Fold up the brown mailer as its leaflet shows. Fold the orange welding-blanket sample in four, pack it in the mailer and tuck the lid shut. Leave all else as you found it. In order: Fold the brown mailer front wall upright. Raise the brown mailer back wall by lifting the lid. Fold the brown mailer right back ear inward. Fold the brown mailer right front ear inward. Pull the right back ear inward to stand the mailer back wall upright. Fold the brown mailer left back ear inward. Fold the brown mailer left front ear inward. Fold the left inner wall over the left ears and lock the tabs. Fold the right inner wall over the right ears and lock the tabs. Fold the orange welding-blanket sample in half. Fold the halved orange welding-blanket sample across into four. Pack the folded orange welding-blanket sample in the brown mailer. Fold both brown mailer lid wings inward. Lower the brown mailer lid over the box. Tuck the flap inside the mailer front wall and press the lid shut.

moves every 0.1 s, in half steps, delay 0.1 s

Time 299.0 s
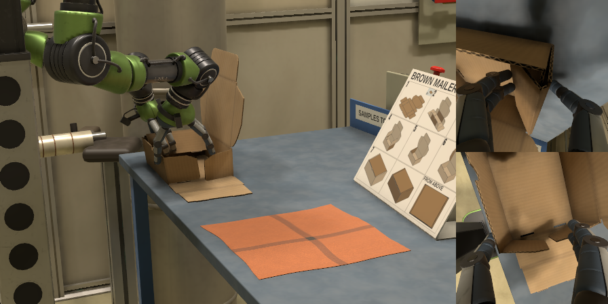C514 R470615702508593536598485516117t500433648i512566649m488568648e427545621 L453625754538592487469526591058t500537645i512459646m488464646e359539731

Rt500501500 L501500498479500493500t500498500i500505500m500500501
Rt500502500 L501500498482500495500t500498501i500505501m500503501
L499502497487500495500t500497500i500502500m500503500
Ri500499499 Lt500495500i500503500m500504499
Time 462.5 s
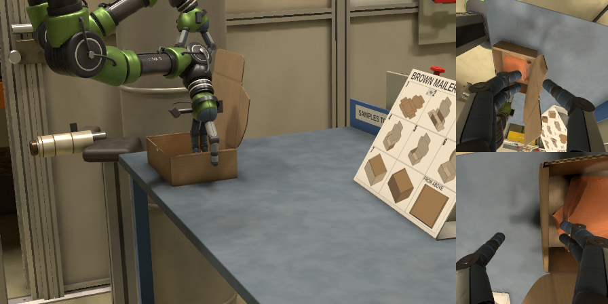C514 R485616696502600495465506593090t500446646i512553647m488553647e419546653 L475569777504595470588511546034t500526646i512475647m488475647e384545753

R498550499 L532502513494498506500
R498536499 L522502510
R498520499501500498500 L511500504
L504498500500500500500
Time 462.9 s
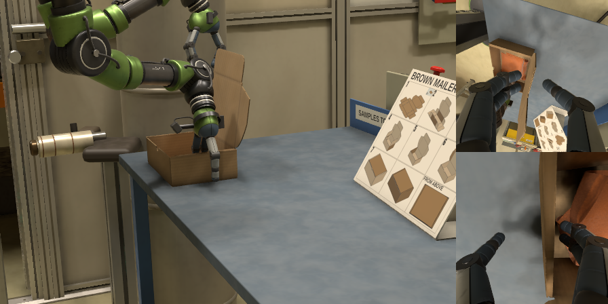C514 R485626696501600495466506594090t500446646i512553647m488553647e421546655 L482570779500594467587516547034t500526646i512475647m488475647e391543756

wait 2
L498500499
hold
R498502499
R498504499
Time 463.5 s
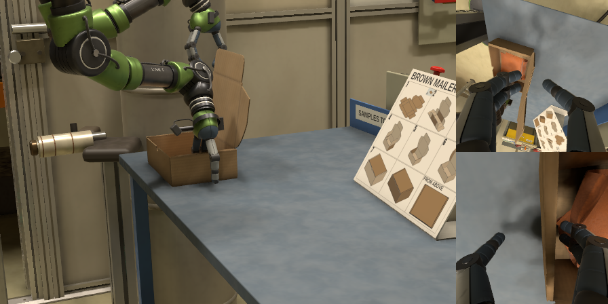C514 R485627696502600495466505594090t500446646i512553647m488553647e421546655 L483570780500594467587516547034t500526646i512475647m488475647e392543757

R498504499
R498502499
R498502499
hold
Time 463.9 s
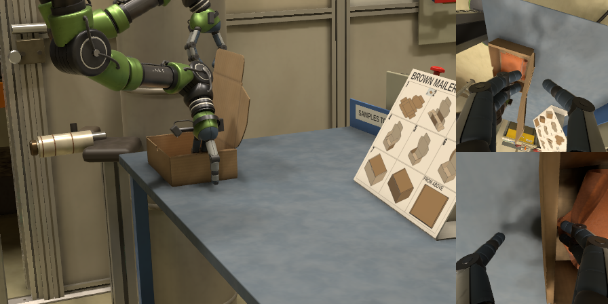C514 R484628696502600495466505594090t500446646i512553647m488553647e421546655 L482570780500594467587516547034t500526646i512475647m488475647e392543757

R499502497i500499500
hold
R499502497
R498502499
R496502498
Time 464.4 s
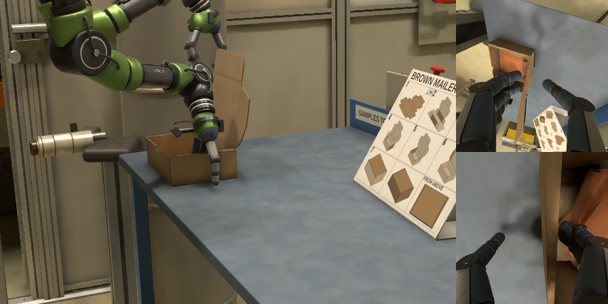C514 R485628696502600495466505594090t500446646i512554647m488553647e421546655 L482570780500594467587516547034t500526646i512475647m488475647e392543757

R495502497
R491500495i500498500
R489500496
R487500495
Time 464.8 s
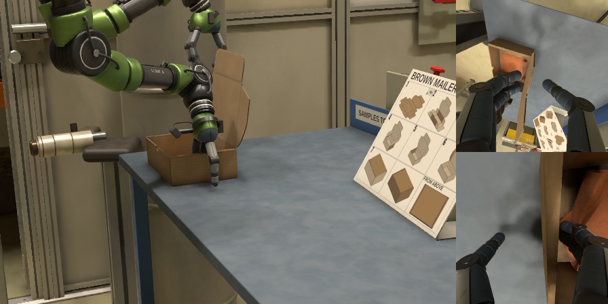C514 R484628695502600495466505594090t500446646i512553647m488553647e420546655 L483570780500594467587516547034t500526646i512475647m488475647e392543757

R485500494
R485502494
R485502494
R485502494
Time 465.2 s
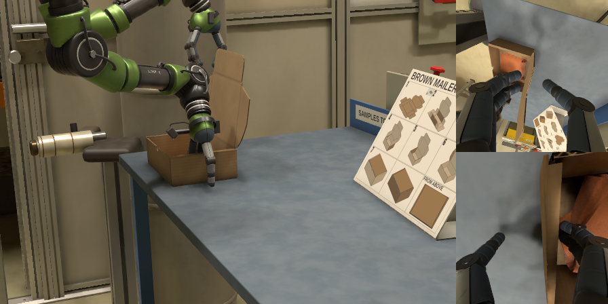C514 R482629695502600495466505594090t500446646i512552646m488553647e419546654 L482570780500594467587516547034t500526646i512475647m488475647e392543757

R485502494
R483502493m500500499
R484502491
R486500492i500500501
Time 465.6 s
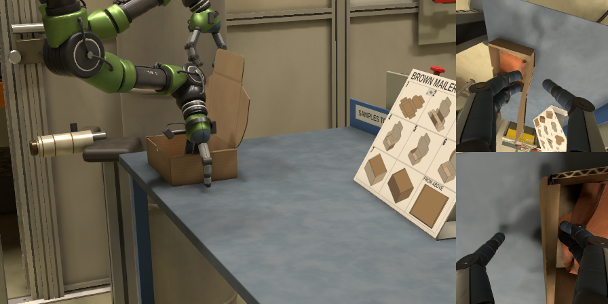C514 R480629694502600495466505594090t500446646i512552646m488553647e417547652 L482570780500594467587516547034t500526646i512475647m488475647e392543757

R488500493
R489502496
R490502497
hold
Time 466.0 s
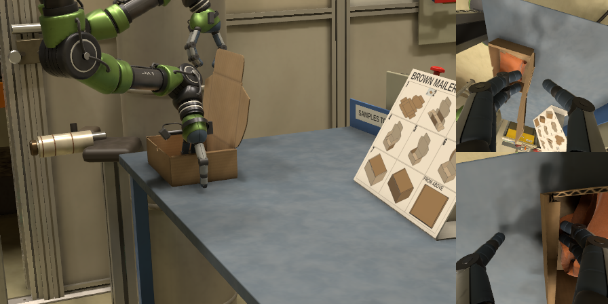C514 R478629693502600495466505594090t500446646i512553647m488553646e416547651 L482570780500594467587516547034t500526646i512475647m488475647e392543757

hold
hold
R497498496
R497494496i500500499
R497486496
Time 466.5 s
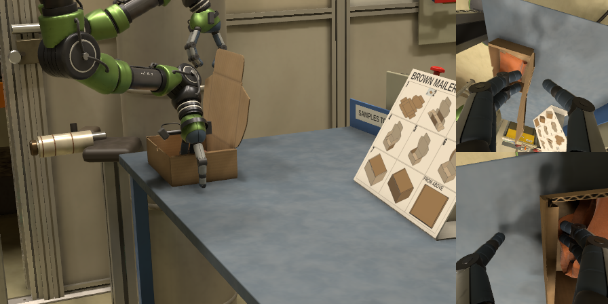C514 R477628693502600495466505594090t500446646i512553647m488553646e416547650 L483570780500594467587516547034t500526646i512475647m488475647e392543757

R498478499
R498468499
R500456500
R500444500i500501501
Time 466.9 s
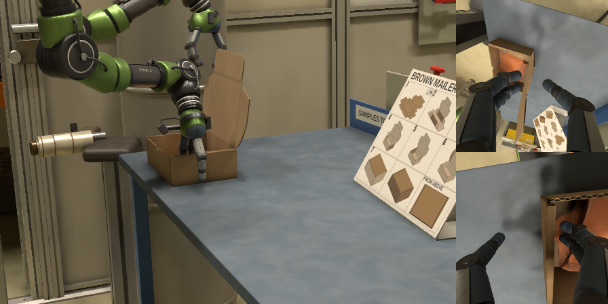C514 R477625693502600495466505594090t500446646i512552646m488553646e415547649 L482570780500594467587516547034t500526646i512475647m488475647e392543757

R498434499
R498430499
R498430499
R498434499i500499500
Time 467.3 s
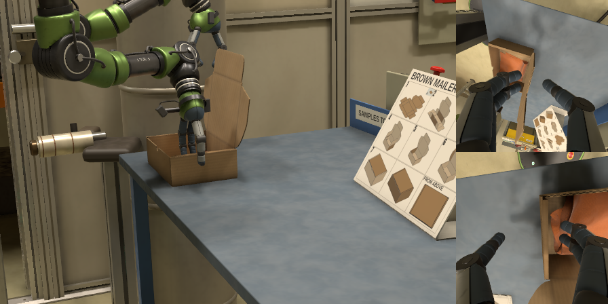C514 R477613693502600495466505594090t500446646i512554647m488553646e413547648 L482570780500594467587516547034t500526646i512475647m488475647e392543757

R498440499
R498450499
R498462499
R498478499
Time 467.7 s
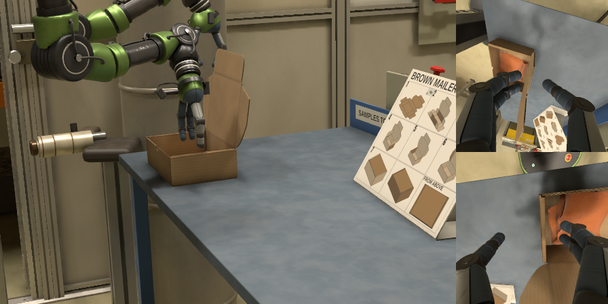C514 R477603693502600495466505594090t500446646i512553647m488553646e413547647 L482570780500594467587516547034t500526646i512475647m488475647e392543757

hold
hold
hold
R498508504
R499518511
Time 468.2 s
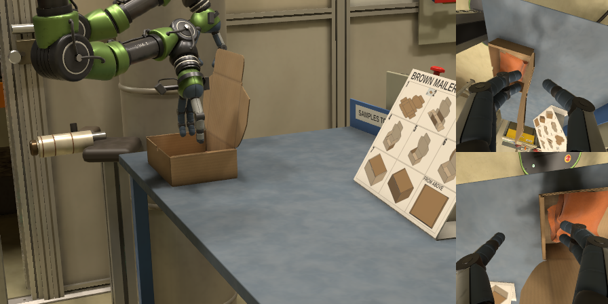C514 R477601693502600495466505594090t500446646i512553647m488553646e413547647 L483570780500594467587516547034t500526646i512475647m488475647e392543757

R498532520
R498540524
R497544526
R497546526
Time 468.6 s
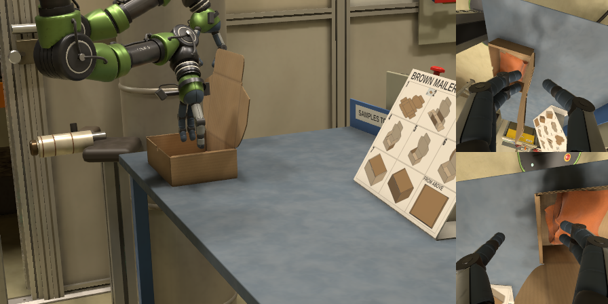C514 R477606696502600495466506594090t500446646i512553647m488553646e414547649 L482570780500594467587516547034t500526646i512475647m488475647e392543757

R499546527
R498546524
R498548520
R497548514
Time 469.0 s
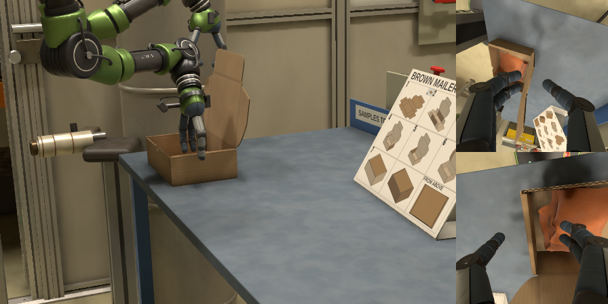C514 R477614700502600495466506594090t500446646i512553647m488553646e417547653 L482570780500594467587516547034t500526646i512475647m488475647e392543757

R498550508
R498550504
R497542501
R498532499
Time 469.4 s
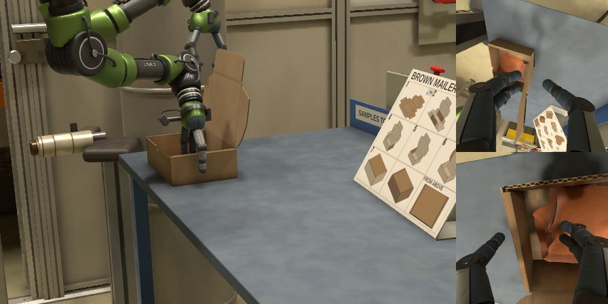C514 R477623703502600495466506594090t500446646i512553647m488553646e419546656 L482570780500594467587516547034t500526646i512475647m488475647e392543757

R498516499
hold
hold
hold
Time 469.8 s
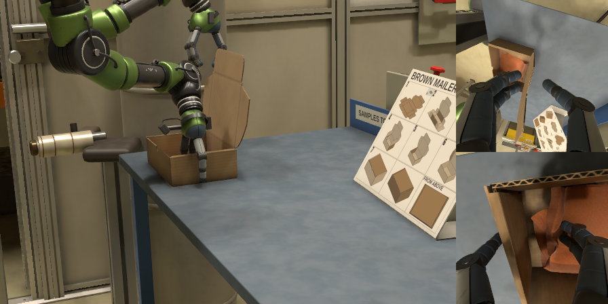C514 R477628703502600495466505594090t500446646i512553647m488553646e420546657 L482570780500594467587516547034t500526646i512475647m488475647e392543757

R499500497
hold
R499502497
hold
R498502499
hold
R498502499
R500502500
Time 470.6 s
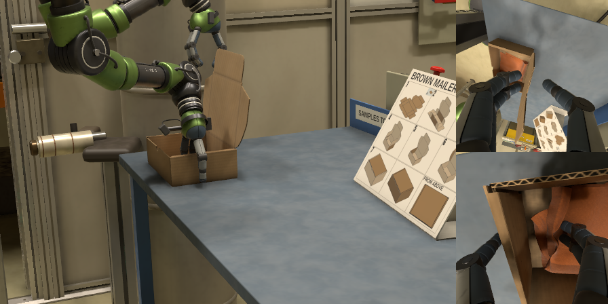C514 R477628703502600495466505594090t500446646i512553647m488553646e420546657 L482570780500594467587516547034t500526646i512475647m488475647e392543757

hold
R502502501
R504500502
R505500503
R506502501
R506502501
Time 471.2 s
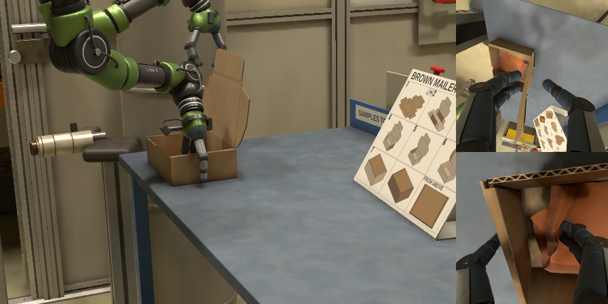C514 R477628703502600495466505594090t500446646i512553647m488553646e420546657 L482570780500594467587516547034t500526646i512475647m488475647e392543757

R505500503
R505500503m500500501
R505500503
hold
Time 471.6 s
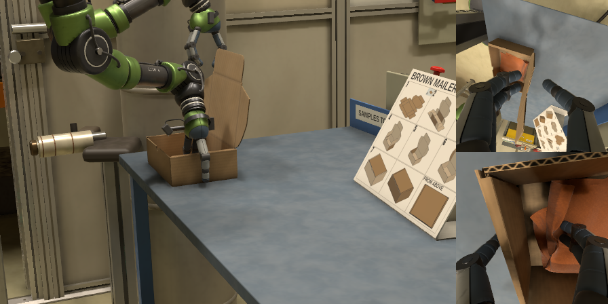C514 R479628704502600495465505594090t500446646i512553647m488553646e421545658 L482570780500594467587516547034t500526646i512475647m488475647e392543757

R504502502i500500499
hold
R502500501
Ri500501500
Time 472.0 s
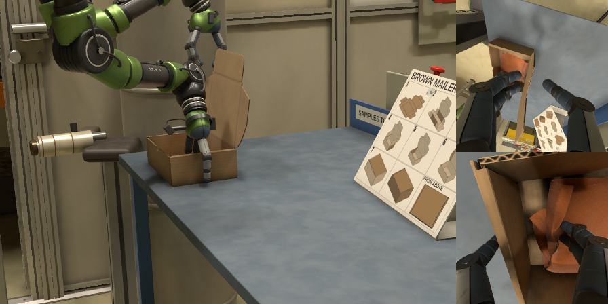C514 R479628704502600495465505594090t500446646i512552646m488553647e422545659 L482570780500594467587516547034t500526646i512475647m488475647e392543757

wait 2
R499496497i500501501
R499492497
R499486497m500500499
R498478499i500499500
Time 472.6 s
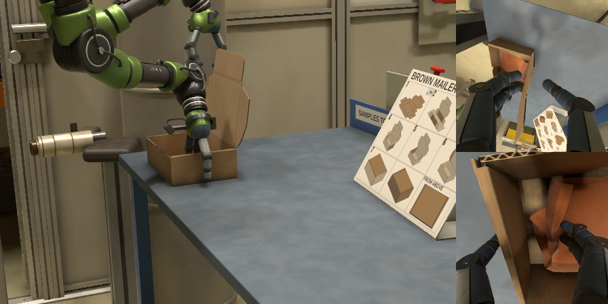C514 R480628704502600495466505594091t500446646i512554647m488553647e422545659 L482570780500594467587516547034t500526646i512475647m488475647e392543757

R498468499
R498456499
R498444499m500500501
R498434499499500502500
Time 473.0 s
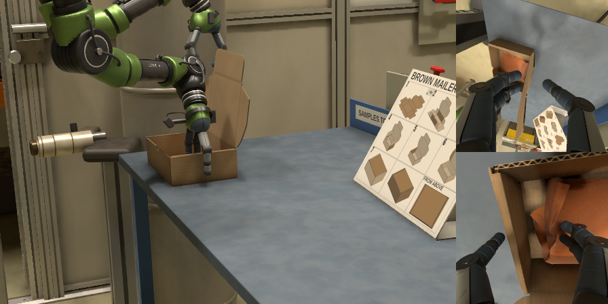C514 R480623704502600495466505594090t500446646i512553647m488553646e421546658 L482570780500594467587516547034t500526646i512475647m488475647e392543757

R498430499
R498430499
R498434499
R499440497
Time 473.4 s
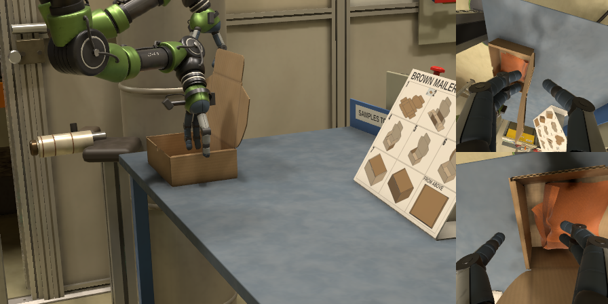C514 R479611704501600495465505594090t500446646i512553647m488553647e419546656 L482570780500594467587516547034t500526646i512475647m488475647e392543757

R501452498
R501466498501498498500
R501482498
R499492497
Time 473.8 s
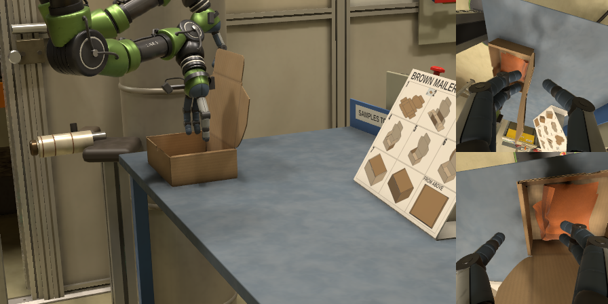C514 R480602704502600495465505594090t500446646i512553647m488553647e419546656 L482570780500594467587516547034t500526646i512475647m488475647e392543757

hold
hold
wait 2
R501490494502494501500m500501500
R504482489504486502500t500504500i500496500m500497500
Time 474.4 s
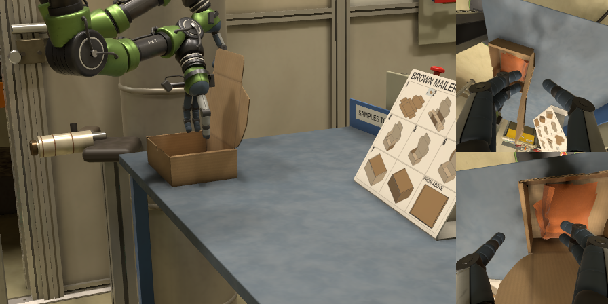C514 R480601704502600495465505593090t500446646i512553647m488553647e419546655 L482570780500594467587516547034t500526646i512475647m488475647e392543757

R509472480506476501500t500502500m500498500
R513468475508470502500t500504500m500497500
R516466470509466500500t500512500i500490500m500491500
R518464471509464500500t500504500i500495500m500496500
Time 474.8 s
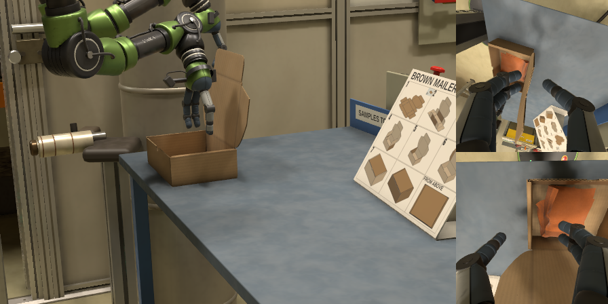C514 R481598702501600499454502589085t500448646i512550647m488551647e417547652 L482570780500594467587516547034t500526646i512475647m488475647e392543757

R517464468509462500500t500504500i500496500m500496500
R518464471511462501500t500504500i500496500m500497500
R518466471511464501500t500513498i500490499m500490499
R519464474512464500500t500504500i500496500m500496500
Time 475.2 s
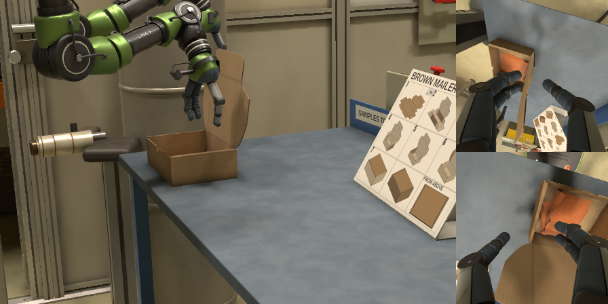C514 R485592697500600505435496576073t500455646i512544647m488545647e413547647 L482570780500594467587516547034t500526646i512475647m488475647e392543757

R522462476510464499500t500502500i500498500m500499500
R525460479510462499500i500500501m500498500
R526458482511462501500i500499500
R525458484511462501500t500503500i500497500m500496500
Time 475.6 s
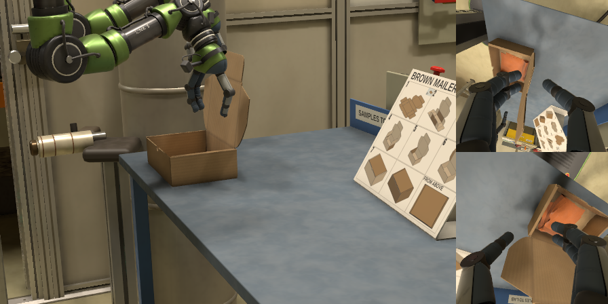C514 R489585693498599511420492559062t500461646i512539646m488541647e410547644 L482570780500594467587516547034t500526646i512475647m488475647e392543757

R526456482511464501500m500498500
R528458483511464501500t500510498i500493499m500494499
R528458483511462501500t500502500i500499500m500499500
R527458485511462501500t500508498i500493499m500493499
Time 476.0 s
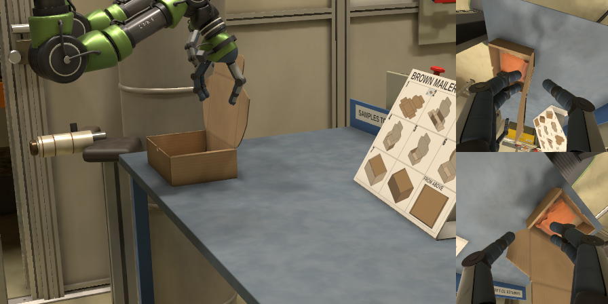C514 R494578690493598516409487539055t500465645i512536646m488537647e411547644 L483570780500594467587516547034t500526646i512475647m488475647e392543757

R527458485509462500500t500500501i500497501m500497501
R528460486509464500500t500504500i500497500m500497500
R532466495512464500500t500511498i500492499m500492499
R537474507511462501500t500503500i500496500m500495500
